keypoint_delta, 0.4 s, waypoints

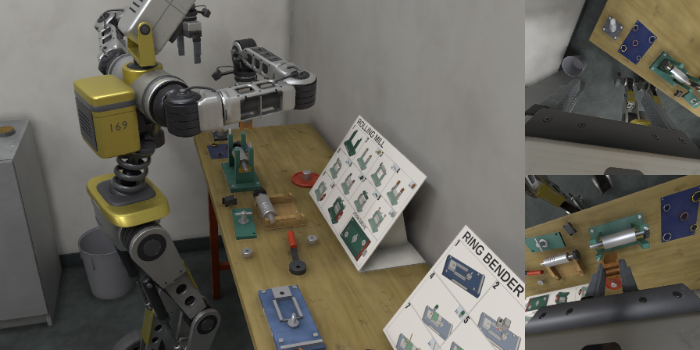R -48 592 1516, 0 100 0, -19 0 98, 24. L -247 472 1778, 0 100 0, 55 0 -83, 110. Base. Camera 815, 0 46 89, 100 -1 0

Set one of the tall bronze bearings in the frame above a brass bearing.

R469512574500501505499501495 L499500500501500499501500499 B499500500
